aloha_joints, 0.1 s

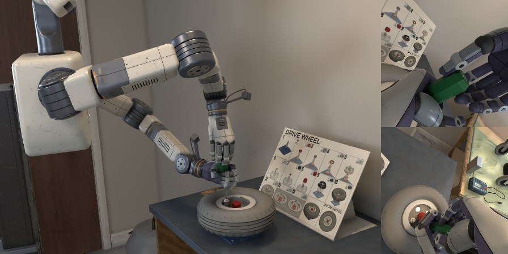R joints 106 13 -121 88 102 -81 162, 542 -60 1107, 3 33 -94, -7 -94 -33, 19, tips 20 29 124, 20 60 124, 5 66 125, -12 60 121, -28 62 109. L joints 55 24 -99 82 77 23 76, 536 -114 1052, -13 -99 -3, -99 12 6, 13, tips 28 -4 124, 19 -31 83, 5 -33 83, -9 -30 79, -18 -32 71. Torso joints 879. Base. Camera 85 -1429 1562, 24 94 -24, 96 -26 -6
[0.965, 0.424, -1.721, 1.426, 1.340, 0.394, 1.321, 0.13, 0.028, -0.004, 0.124, 0.019, -0.031, 0.083, 0.005, -0.033, 0.083, -0.009, -0.030, 0.079, -0.018, -0.032, 0.071, 1.846, 0.226, -2.119, 1.530, 1.788, -1.405, 2.830, 0.20, 0.020, 0.029, 0.124, 0.020, 0.060, 0.124, 0.005, 0.066, 0.125, -0.012, 0.060, 0.121, -0.028, 0.062, 0.109, 0.879, 0.000, 0.000, 0.000]

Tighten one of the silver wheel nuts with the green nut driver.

[0.788, 0.415, -1.502, 1.481, 1.744, 0.356, 0.765, 0.12, 0.020, -0.005, 0.124, 0.019, -0.031, 0.082, 0.005, -0.033, 0.083, -0.009, -0.030, 0.078, -0.017, -0.032, 0.071, 1.843, 0.226, -2.119, 1.530, 1.787, -1.400, 2.831, 0.06, 0.014, 0.032, 0.123, 0.021, 0.061, 0.124, 0.005, 0.061, 0.124, -0.012, 0.060, 0.121, -0.028, 0.061, 0.109, 0.880, 0.000, 0.000, 0.000]
